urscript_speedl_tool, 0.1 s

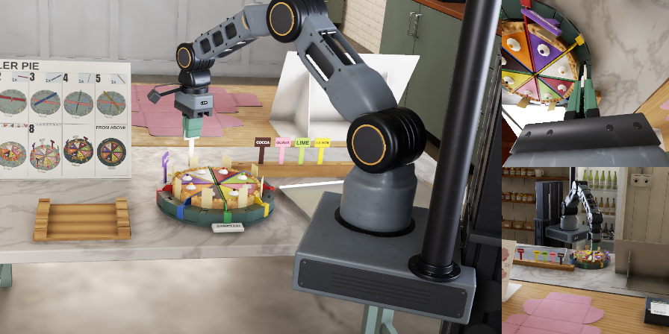R -100 579 1727, 0 100 0, -57 0 82, 3. Base. Camera 721, 3 36 93, 100 -8 0

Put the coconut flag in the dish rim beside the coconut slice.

speedl(in_tool([0.004, -0.001, 0.005, 0.00, 0.00, 0.00]), a=5)
rq_move(255)
set_base([0.000, 0.000, 0.00])
